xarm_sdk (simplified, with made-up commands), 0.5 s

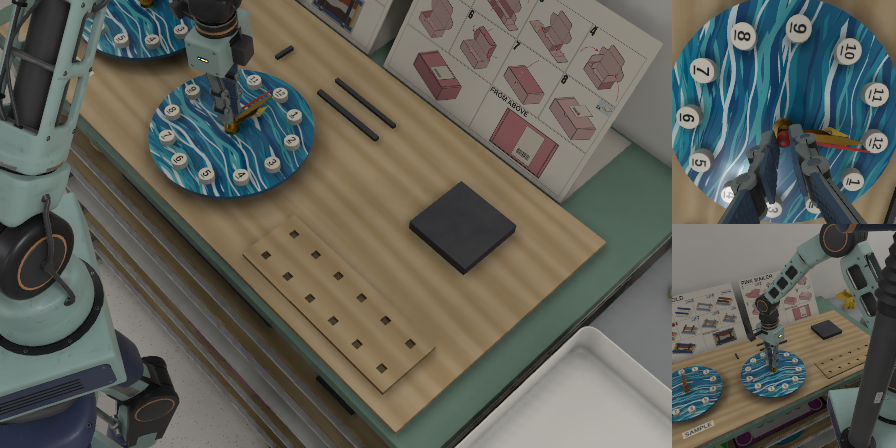R 361 327 98, 0 0 -100, 71 71 0, 14. Base. Camera 187 -651 1192, 20 53 -83, 94 -35 0
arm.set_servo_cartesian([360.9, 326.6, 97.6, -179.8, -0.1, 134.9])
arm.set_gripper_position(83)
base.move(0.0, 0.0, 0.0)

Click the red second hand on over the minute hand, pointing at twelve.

arm.set_servo_cartesian([361.5, 325.5, 90.8, -179.3, 0.1, 135.9])
arm.set_gripper_position(1)
base.move(0.1, 0.1, 0.0)
